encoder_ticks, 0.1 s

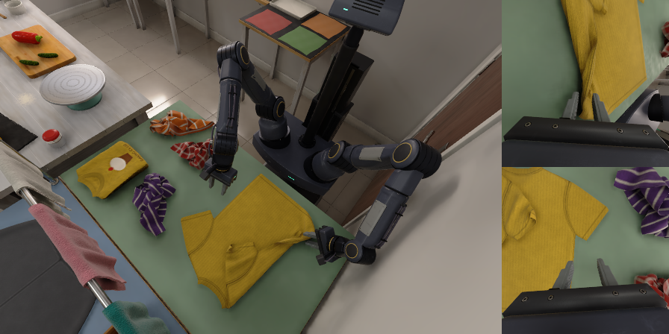R joints -6 29 22 92 -39 60 32, 516 -92 924, 26 4 -97, 17 -98 1, 44. L joints 23 22 -4 102 16 65 -60, 407 280 841, -1 -58 -82, -42 -74 52, 25. Torso joints 397. Base. Camera 770 219 1747, -43 -29 -86, -65 75 7
1981,2377,2302,3095,1610,2730,2412,44,2309,2293,2006,3207,2233,2784,1369,25,397,0,0,2048

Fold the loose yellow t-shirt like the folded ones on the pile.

1981,2377,2302,3095,1610,2730,2411,44,2317,2268,1998,3192,2223,2822,1372,40,397,0,0,2048
